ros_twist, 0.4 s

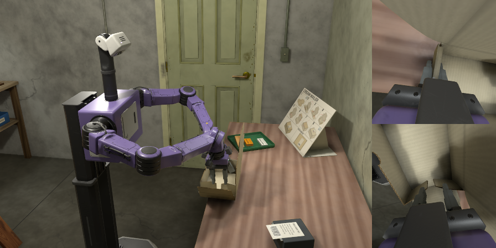R 560 -97 900, 10 1 -100, 99 -7 10, 44. L 596 113 846, 50 -2 -87, -3 -100 0, 14. Base. Camera 718 -1457 1736, -20 90 -38, 98 21 -3

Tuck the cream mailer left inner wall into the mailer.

right_twist: {linear: {x: 0.000, y: 0.000, z: 0.000}, angular: {x: 0.00, y: 0.00, z: 0.00}}
right_gripper: {position: 0.049}
left_twist: {linear: {x: -0.001, y: 0.000, z: -0.006}, angular: {x: 0.00, y: 0.00, z: 0.00}}
left_gripper: {position: 0.010}
cmd_vel: {linear: {x: 0.000, y: 0.000}, angular: {z: 0.000}}
